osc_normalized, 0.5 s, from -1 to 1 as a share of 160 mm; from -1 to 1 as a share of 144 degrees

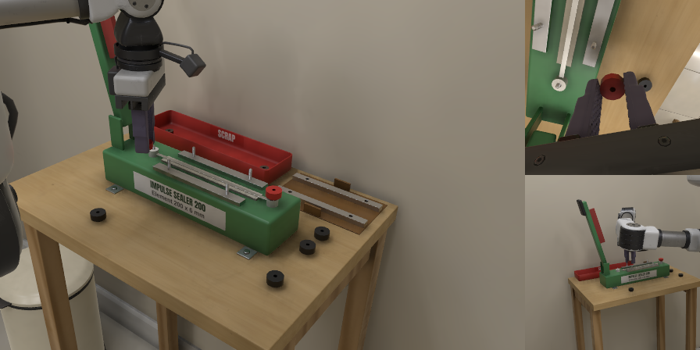R 663 140 126, -1 0 -100, -92 -38 1, 24. Base. Camera 76 -327 487, 79 36 -49, 43 -90 5

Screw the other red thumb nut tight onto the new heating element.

[0.359, 0.174, -0.094, 0.003, 0.001, 0.096, 1.00, 0.000, 0.000, 0.000]
